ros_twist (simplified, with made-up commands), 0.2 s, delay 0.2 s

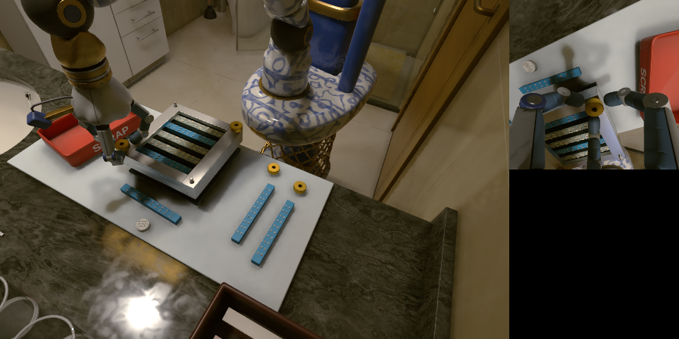R 586 -7 83, 0 0 -100, -63 -77 0, 32, tips 0 -24 132, 21 11 133, -21 12 132. Camera 722 414 481, -51 -39 -77, -65 76 4

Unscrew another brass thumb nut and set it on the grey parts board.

twist: {linear: {x: 0.000, y: -0.001, z: 0.004}, angular: {x: 0.00, y: 0.00, z: 0.00}}
gripper: {position: 0.028}
thumb: {thumb_x: 0.000, thumb_y: 0.011, thumb_z: 0.000}
index: {index_x: -0.015, index_y: -0.005, index_z: 0.000}
middle: {middle_x: 0.010, middle_y: -0.006, middle_z: 0.000}
